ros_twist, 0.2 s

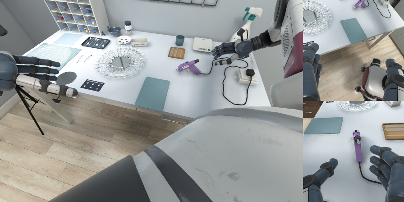R 500 -621 133, 51 64 -57, 77 -63 -2, 64, tips 0 -41 145, 23 41 147, 0 41 147, -23 41 147. L 518 57 291, 9 -73 -67, -95 -27 16, 126, tips 0 76 145, 23 -74 147, 0 -74 147, -23 -74 147. Camera 177 -36 537, 51 -29 -81, -50 -87 0

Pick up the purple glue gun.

right_twist: {linear: {x: 0.093, y: 0.040, z: -0.115}, angular: {x: -0.04, y: -0.03, z: 0.16}}
right_gripper: {position: 0.070}
right_thumb: {thumb_x: 0.000, thumb_y: 0.000, thumb_z: 0.000}
right_index: {index_x: 0.000, index_y: 0.000, index_z: 0.000}
right_middle: {middle_x: 0.000, middle_y: 0.000, middle_z: 0.000}
right_ring: {ring_x: 0.000, ring_y: 0.000, ring_z: 0.000}
left_twist: {linear: {x: 0.000, y: 0.000, z: 0.000}, angular: {x: 0.00, y: 0.00, z: 0.00}}
left_gripper: {position: 0.126}
left_thumb: {thumb_x: 0.000, thumb_y: 0.000, thumb_z: 0.000}
left_index: {index_x: 0.000, index_y: 0.000, index_z: 0.000}
left_middle: {middle_x: 0.000, middle_y: 0.000, middle_z: 0.000}
left_ring: {ring_x: 0.000, ring_y: 0.000, ring_z: 0.000}
